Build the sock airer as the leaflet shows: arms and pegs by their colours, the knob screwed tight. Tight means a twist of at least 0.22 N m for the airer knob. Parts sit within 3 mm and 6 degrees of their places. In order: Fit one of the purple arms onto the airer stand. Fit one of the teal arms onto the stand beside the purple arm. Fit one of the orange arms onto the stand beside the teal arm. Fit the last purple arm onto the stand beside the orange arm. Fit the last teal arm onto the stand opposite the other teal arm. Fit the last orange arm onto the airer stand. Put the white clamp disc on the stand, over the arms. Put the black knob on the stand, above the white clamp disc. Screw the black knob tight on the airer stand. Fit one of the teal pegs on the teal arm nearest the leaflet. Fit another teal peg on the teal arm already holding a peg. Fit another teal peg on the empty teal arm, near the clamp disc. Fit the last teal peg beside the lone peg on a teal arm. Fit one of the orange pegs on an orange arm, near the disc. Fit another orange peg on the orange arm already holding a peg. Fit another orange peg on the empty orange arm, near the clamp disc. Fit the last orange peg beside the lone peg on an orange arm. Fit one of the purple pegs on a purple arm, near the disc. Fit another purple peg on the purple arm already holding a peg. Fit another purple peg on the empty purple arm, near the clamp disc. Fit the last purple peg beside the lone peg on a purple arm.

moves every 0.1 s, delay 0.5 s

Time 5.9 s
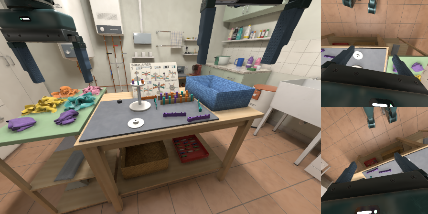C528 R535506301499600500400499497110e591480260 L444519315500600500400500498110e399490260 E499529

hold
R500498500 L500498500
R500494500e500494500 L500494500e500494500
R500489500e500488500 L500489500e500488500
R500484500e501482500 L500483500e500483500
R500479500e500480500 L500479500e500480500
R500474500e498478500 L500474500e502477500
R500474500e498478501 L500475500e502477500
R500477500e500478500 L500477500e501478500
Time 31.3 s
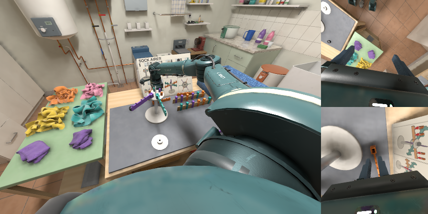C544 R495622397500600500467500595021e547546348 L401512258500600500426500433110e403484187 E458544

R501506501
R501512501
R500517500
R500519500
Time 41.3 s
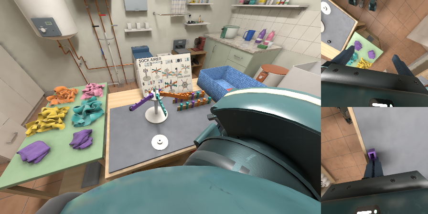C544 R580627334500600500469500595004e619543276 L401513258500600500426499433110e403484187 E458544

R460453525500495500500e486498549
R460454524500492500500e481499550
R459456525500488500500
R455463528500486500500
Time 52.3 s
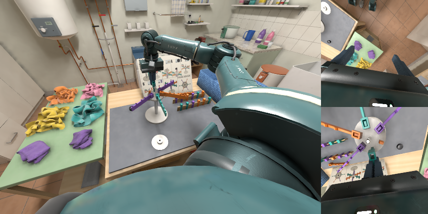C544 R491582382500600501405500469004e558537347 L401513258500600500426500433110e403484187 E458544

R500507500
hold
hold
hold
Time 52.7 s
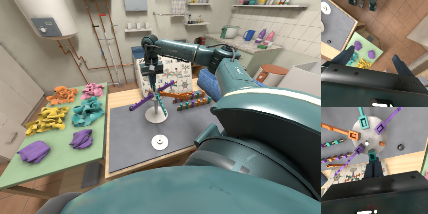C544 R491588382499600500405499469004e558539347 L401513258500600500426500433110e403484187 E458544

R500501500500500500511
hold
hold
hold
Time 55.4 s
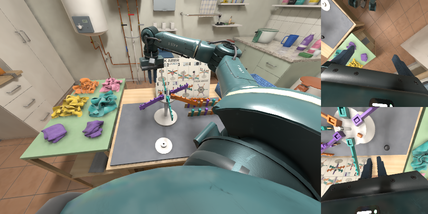C544 R491579381499600500405499469015e557536347 L401513258500600500426500433110e403484187 E458544

hold
hold
hold
hold
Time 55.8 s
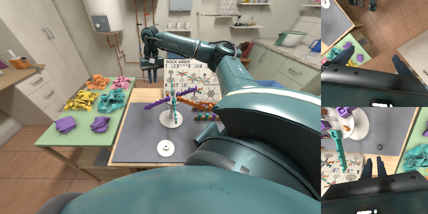C544 R491579381499600500405499469015e557536347 L401513258500600500426499433110e403484186 E458544

hold
R514500501
R530500503500500500503
R547500505
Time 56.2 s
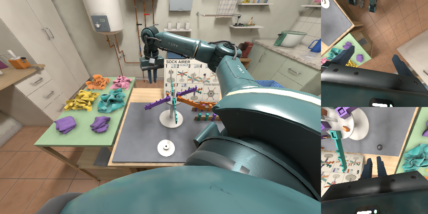C544 R491579381499600500405499469015e557536347 L401513258500600500426499433110e403484187 E458544

R558500506
R564502506
R564505506500502500500
R563513506500515500500
R561521506499530499500
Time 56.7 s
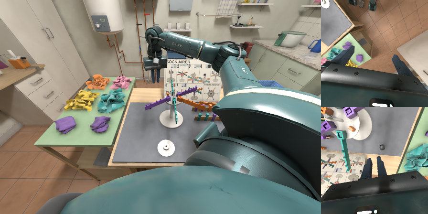C544 R500579382499600500405499469018e567537345 L401513258500600500426500433110e403484187 E458544

R560525506499542499500
R561525506500550500500
R560524506500552500500
R561525506500553499500
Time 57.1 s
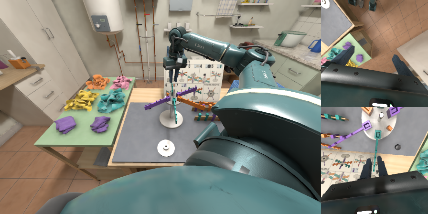C544 R527580385498600501404499473018e586538335 L401513258500600500426500433110e403484187 E458544

R559525506500552499500
R561525505500553499503e513501485
R560524505500552500500e509502489
R559525506500551500500e506501494
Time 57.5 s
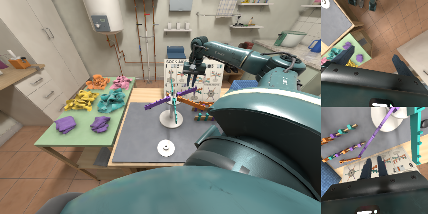C544 R553591387499600500407499536018e598539325 L401513258500600500426500433110e403484187 E458544

R548524505501542499500e502500498
R535523503501531499500
R519516502500517499500
R506508501
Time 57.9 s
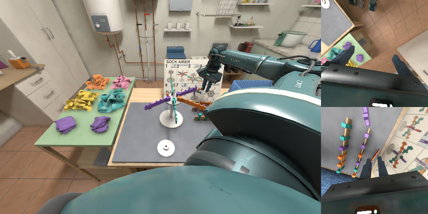C544 R579601390500600500459500591021e603539319 L401512258500600500426500433110e403484187 E458544

hold
R499501500
hold
hold
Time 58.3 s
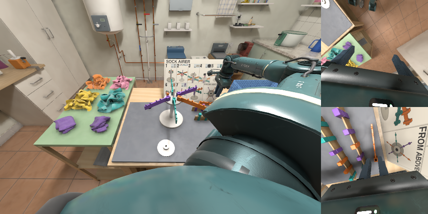C544 R598611392500600500515500599021e602539319 L401512258500600500426500433110e403483187 E458544

R500502499501500501500
R500506498501501501500
R501515498
R501524499
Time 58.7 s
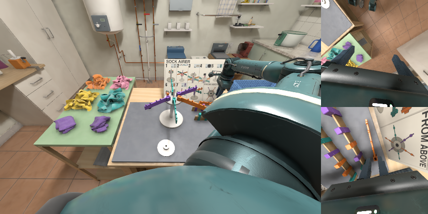C544 R598612392500600500516500599021e602539319 L401512258500600500426500433110e403484187 E458544

R501531500
R500532500
R500529499
R500523499
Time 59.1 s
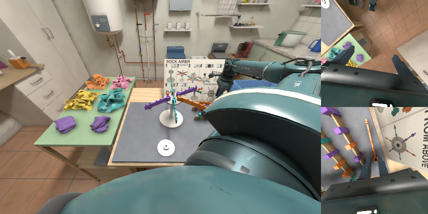C544 R598617391500600501517499599021e602539319 L401512258500600500426500433110e403484187 E458544

R500513500
hold
hold
R500499500500500500479
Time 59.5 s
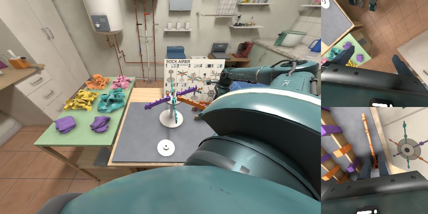C544 R598628391500600501517500599021e599541323 L401512258500600500426500433110e403484187 E458544

hold
R500500500
hold
hold
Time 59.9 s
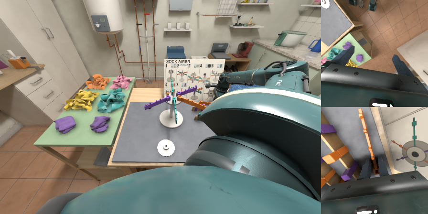C544 R598632391500600501516499599021e598542325 L401512258500600500426500433110e403483187 E458544

hold
hold
hold
R498487500
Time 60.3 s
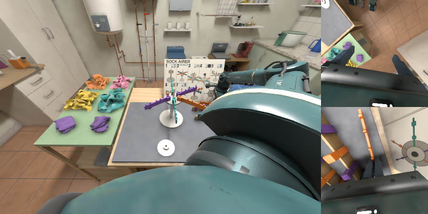C544 R598632391500600501517499599004e598542325 L401512258500600500426500433110e403484187 E458544

R493473501
R480462502500503500500
R466457503500505500500
R458456504500505500500
R455455505500505500500
R454455505500506500500
R454456505500506500500
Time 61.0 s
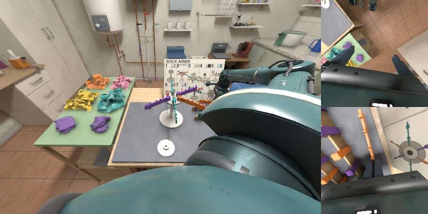C544 R596624391500600501517499599004e601540321 L401512258500600500426499433110e403483187 E458544

R453456505500505500500
R454458503499505500500
R451460499499506500500e481496518
R448464493500506500500e481492517 Le500497499
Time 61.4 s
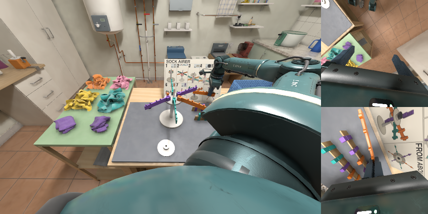C544 R578605393500600501525499597004e600539322 L401512258500600500426499433110e403483187 E458544

R445473484500506501500
R445483476500506501500
R446493468500506500500
R446498464500506500500
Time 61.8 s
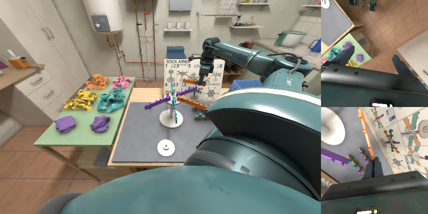C544 R558586394500600500533500595004e593539330 L401512258500600500426499433110e403483187 E458544

R447500462499506501500
R449501464499506501500
R458504469499505501500
R469507477499503501500e486497507
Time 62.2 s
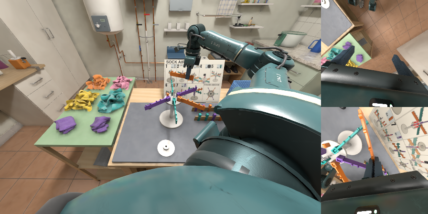C544 R532577385500600501542499591004e586537335 L401513258500600499426499433110e403484187 E458544

R483507487500502501500
R494505496
hold
R501502501
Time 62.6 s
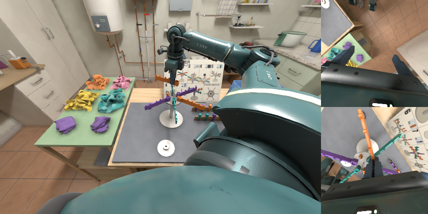C544 R511577370500600501549499587004e579537340 L401513258500600500426499433110e403483187 E458544

hold
R500500500
hold
hold
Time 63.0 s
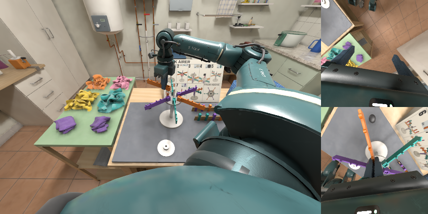C544 R507579366499600501551500586004e577537341 L401513258500600500426500433110e403483187 E458544

R499507501499500499500
R499514501
R500517501
R500516500
R500516500
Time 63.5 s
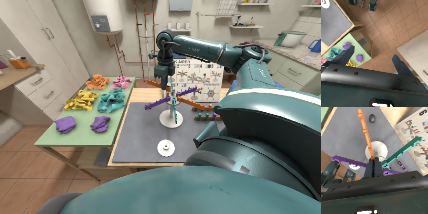C544 R507579367499600501551500586004e577537340 L401513258500600500426499433110e403483187 E458544

R500514500
R500509500
hold
hold
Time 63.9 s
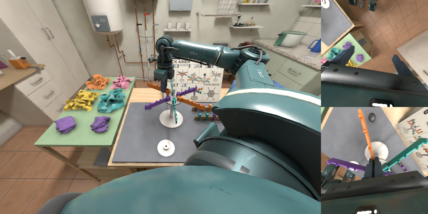C544 R507586367500600500551500586004e576538341 L401513258500600500426499433110e403483187 E458544

R500500500500500500511
hold
hold
hold
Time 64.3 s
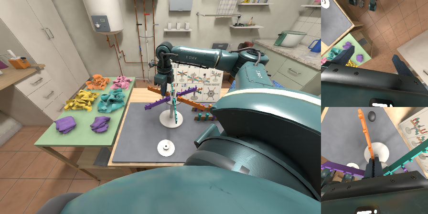C544 R507590367500600500551500586004e576539341 L401513258500600500426500433110e403483187 E458544

hold
hold
R500491500
R500480500
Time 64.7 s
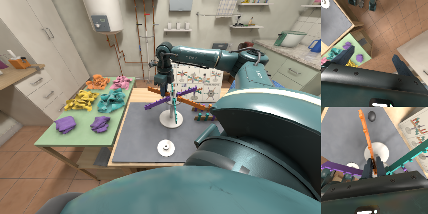C544 R507590367500600500551500586015e576539341 L401513258500600500426500433110e403483187 E458544

R500473500
R500474500
R500483500
hold
hold
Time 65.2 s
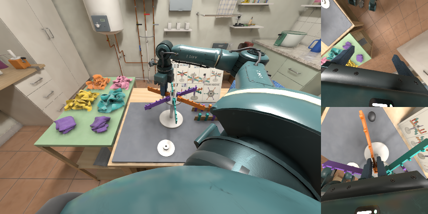C544 R507585367500600500551500586015e576538341 L401513258500600500426499433110e403483187 E458544

hold
B498498504
B491491516
B481482533
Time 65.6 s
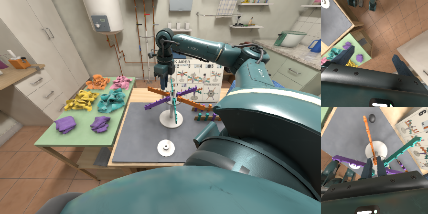C544 R507578367500600500551500586015e576537341 L401513258500600500426499433110e403483187 E458544

B473475546
B470471553
B472472550
B476477542
B484485527
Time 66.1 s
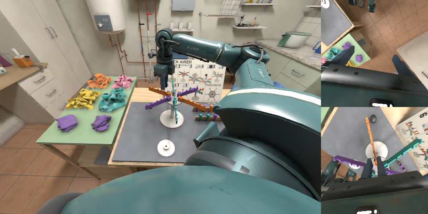C544 R507578367500600500551500586015e576537341 L401513258500600499426500433110e404483186 E458544

hold
hold
hold
hold
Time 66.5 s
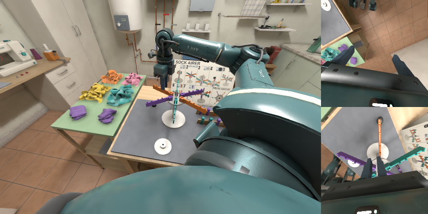C544 R507578367500600500551500586015e575537341 L401512258500600500426500433110e403483187 E458544

hold
hold
hold
hold
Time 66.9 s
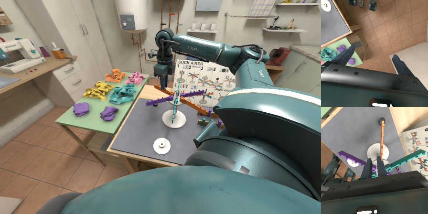C544 R507578367500600500551500586015e576537341 L401513258500600500426500433110e404483186 E458544

hold
R500500485500495499506
R499500468501489497515
R498502451501482496500
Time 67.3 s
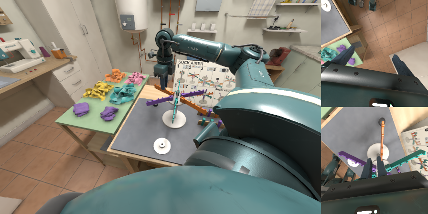C544 R507578367500600500551500586015e576537341 L401513258500600500426500433110e403483187 E458544

R498506440501477495508
R498518437500475494500
R498531442499474493504
R499543448498474493500
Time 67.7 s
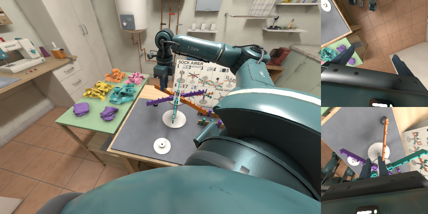C544 R506579358503600501541498591030e576537340 L401513258500600500426499433110e403483187 E458544

R499551452498475493503e475514510
R499554455497476493500e469518511
R499553460497478494500e465522509
R500550474498486496500
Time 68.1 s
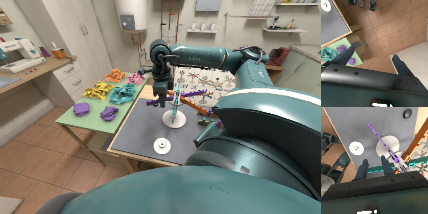C544 R505586336510599504510495599041e574538342 L401513258500600500426499433110e403483187 E458544

R500546487499494499500
R500529496
R500512499
R500503501500500500500
